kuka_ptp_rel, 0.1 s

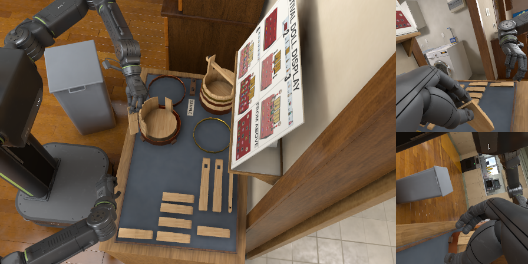R joints 76 71 -85 108 140 -65 -118, 425 -192 143, 29 48 -83, -63 74 21, 38, tips 13 14 105, 20 64 106, 5 65 105, -8 34 55, -17 33 50. L joints 103 60 -102 120 117 -27 5, 453 60 242, -13 -52 -85, -66 68 -32, 2, tips 12 -31 105, 21 -45 106, 5 -46 106, -8 -35 47, -18 -35 43. Torso joints 620. Base. Camera 669 -494 1183, 2 46 -89, 99 8 6

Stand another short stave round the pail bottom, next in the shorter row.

R: PTP_REL {A1 0.62, A2 0.41, A3 -0.44, A4 -1.89, A5 -2.55, A6 0.18, A7 5.16}
R: GRIP(37.5)
L: PTP_REL {A1 3.27, A2 -1.08, A3 -2.38, A4 0.14, A5 -10.29, A6 -2.14, A7 14.73}
L: GRIP(0.0)
